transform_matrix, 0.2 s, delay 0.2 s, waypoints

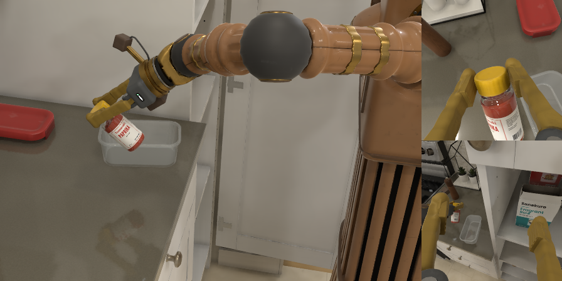R 394 -85 1377, 86 36 -35, 25 -91 -32, 100. L 612 222 1071, 79 6 -61, 8 -100 0, 36. Camera 255 1247 1768, 12 -81 -58, -98 -18 4
right matrix: 0.440 0.253 0.862 0.394 -0.187 -0.913 0.363 -0.085 0.879 -0.321 -0.354 1.377; gripper: 0.100
left matrix: 0.612 0.084 0.786 0.612 0.055 -0.996 0.064 0.222 0.789 0.004 -0.615 1.071; gripper: 0.036

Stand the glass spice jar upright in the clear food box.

right matrix: 0.439 0.253 0.862 0.394 -0.188 -0.912 0.364 -0.085 0.878 -0.322 -0.353 1.376
left matrix: 0.327 0.042 0.944 0.587 0.018 -0.999 0.039 0.195 0.945 0.004 -0.328 1.090; gripper: 0.001
